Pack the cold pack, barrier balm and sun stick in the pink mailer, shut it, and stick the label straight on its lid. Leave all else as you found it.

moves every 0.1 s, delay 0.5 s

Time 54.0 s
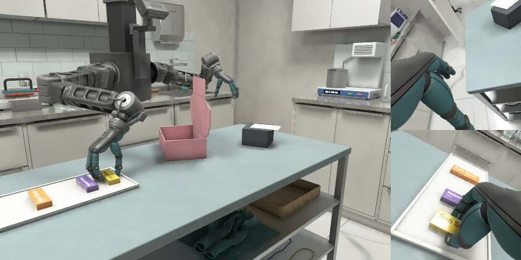C514 R436587450511598486422500437032t515521624i521568625m504568625r488567622e370529515 L541553653500600500411500546096t515512623i521394624m504394625r487393622e508543748

R514472525500490500500t499509499i500494499m500498500r500498500
R519476537500486500500t499509498
R523482544500484500500t500510498
R525485547500483499500
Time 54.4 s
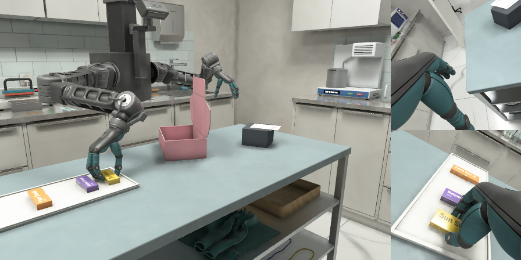C514 R436587450511599487422500437029t516523624i521567625m504567625r488566621e371529515 L541553654500600500411500546096t515512623i521394624m504394625r487393622e508543748

R525486548500482499500t500512497i499493498r500497499
R525486548500482500500t500513497i499492498m500497499
R526487548500482500500t500512497i499493498m500498499e504496498
R526487547500483500500t500510498i500494498r500498499
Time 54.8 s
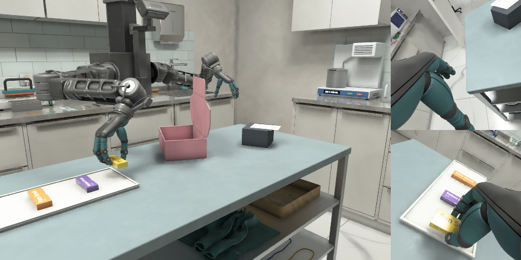C514 R442576462513598488432500426030t515522625i521567626m504567625r488566622e367527516 L541553654500600500411500546096t515512623i521394624m504394625r487393622e508543748

R526487547500483500500
R526489547501483500500
R527490548501483500500i500494499r500499500
R527492548500482500500
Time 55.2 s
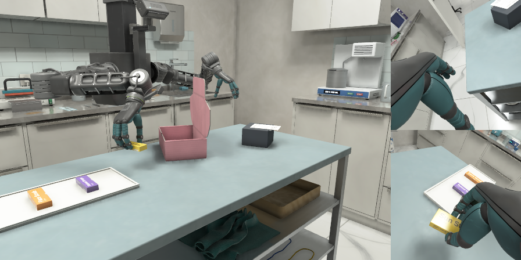C514 R451571479516598491450500413029t515523624i521567626m504567625r487566622e366526516 L541553654500600500411500546096t515512623i521394624m504394625r487393622e508543748

R528495548500482500500
R529498547500482501500e526500497
R530500546501483501500
R529502544500484500500
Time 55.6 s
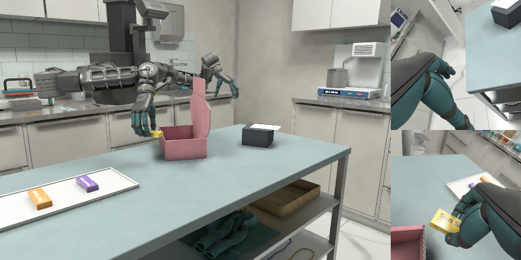C514 R462566498518598495472500404030t515522624i521567625m504567625r487566621e370526515 L541553654500600500411500546096t515512623i521394624m504394625r487393622e508543748

R527504541500485500500
R521504532500488500500
R514503521501492500500
R507501510
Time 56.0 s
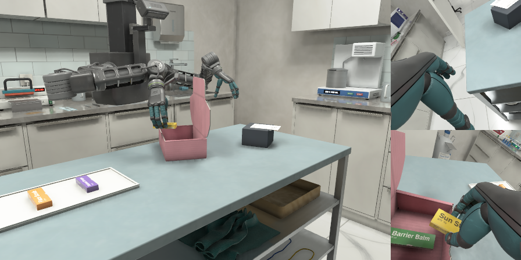C514 R473563518518598499497499400030t515523624i521567626m504567625r487566622e380527514 L541553654500600500411500546096t515512623i521394624m504394625r487393622e508543748

R502500503500499500500
hold
hold
R501507499500499500500
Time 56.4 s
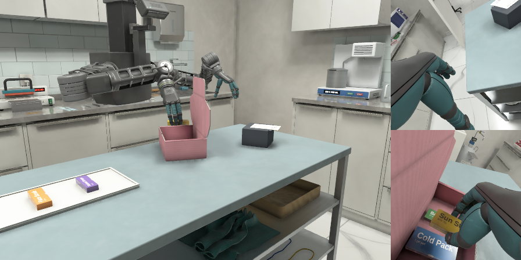C514 R484564535517598503518499402030t515523624i521567626m504567625r487566622e392528514 L542553654500600500411500546096t515512623i521394624m504394625r487393622e508543748

R502516499
R501528499500499500500t499510498r501497499e497504500
R500534499e496507500
R500532499
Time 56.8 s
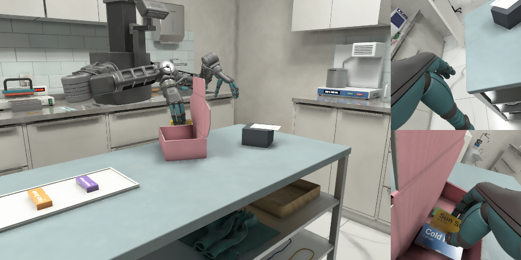C514 R486565538517598503521500402030t515523624i521567626m504567625r487566622e394529515 L541553654500600500411500546096t515512623i521394624m504394625r487393622e508543748

R500526500
R500519500
R500514500
R500508500
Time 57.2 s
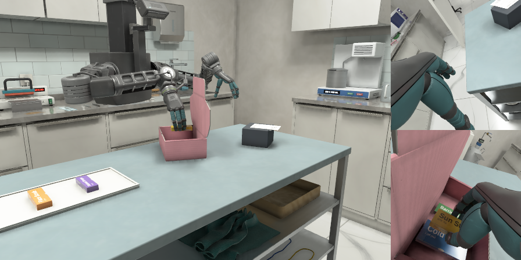C514 R486574537517598504522500403030t515522624i521567626m504567625r488566622e393531515 L541554654500600500411500546096t515512623i521394624m504394625r487393622e508543748

R500503500t499507499i500495499m500499500r500499500
Rt500502500i500498500
Rt500499500i500501500m500501500r500501500
Rt500497500i500504500m500503500r500503500
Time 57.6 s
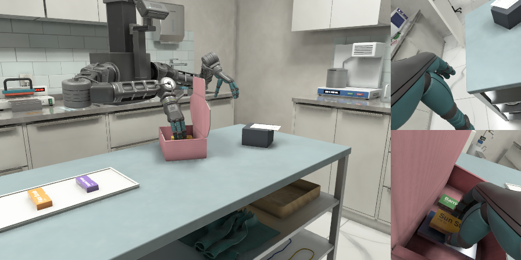C514 R486583537517598504522500403030t515522624i521567626m504567625r488566622e392534515 L542553654500600500411500546096t515512623i521394624m504394625r487393622e508543748

Rt500496500i500506500m500506500r500506500
Rt500495500i500508500m500507500r500509500
Rt500498500
Ri500503500
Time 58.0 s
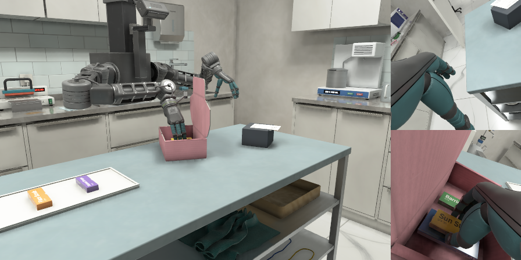C514 R486584537517598504522500403031t515521625i521567626m504567625r488566622e392534515 L541553654500600500411500546096t515512623i521394624m504394625r487393622e508543748

Rt500501500
hold
hold
R500490500 L498499496499503500500t500489501i500511501m500512500r500512500
